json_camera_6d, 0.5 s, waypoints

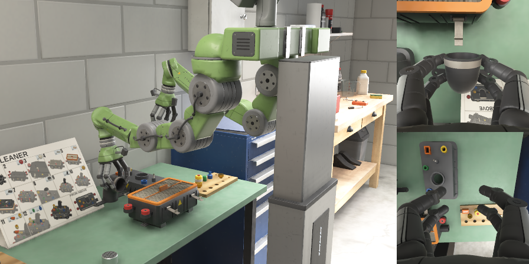R -157 -33 1986, -18 92 34, 58 -18 80, 53, tips 18 -34 146, 18 35 147, -18 34 146, -18 -34 146. L -313 199 1721, 17 98 11, -57 19 -80, 46, tips 18 30 145, 18 -32 146, -18 -31 146, -18 31 146. Base. Camera 1480, 1 -97 -23
{"right": {"position": [-0.157, -0.033, 1.986], "rotation": [-0.798, -0.336, 0.500, 0.575, -0.179, 0.798], "gripper": 0.053, "thumb": [0.018, -0.034, 0.146], "index": [0.018, 0.035, 0.147], "middle": [-0.018, 0.034, 0.146], "ring": [-0.018, -0.034, 0.146]}, "left": {"position": [-0.313, 0.199, 1.721], "rotation": [0.803, -0.069, -0.592, -0.572, 0.188, -0.798], "gripper": 0.046, "thumb": [0.018, 0.030, 0.145], "index": [0.018, -0.032, 0.146], "middle": [-0.018, -0.031, 0.146], "ring": [-0.018, 0.031, 0.146]}, "base": [0.000, 0.000, 0.000]}

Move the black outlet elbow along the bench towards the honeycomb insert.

{"right": {"position": [-0.158, -0.032, 1.986], "rotation": [-0.798, -0.336, 0.500, 0.575, -0.180, 0.798], "gripper": 0.053, "thumb": [0.018, -0.034, 0.146], "index": [0.018, 0.035, 0.147], "middle": [-0.018, 0.034, 0.146], "ring": [-0.018, -0.035, 0.146]}, "left": {"position": [-0.353, 0.226, 1.604], "rotation": [0.429, 0.004, -0.903, -0.899, 0.099, -0.426], "gripper": 0.031, "thumb": [0.018, -0.009, 0.126], "index": [0.018, 0.023, 0.114], "middle": [-0.018, 0.023, 0.114], "ring": [-0.018, -0.023, 0.114]}, "base": [0.000, 0.000, 0.000]}
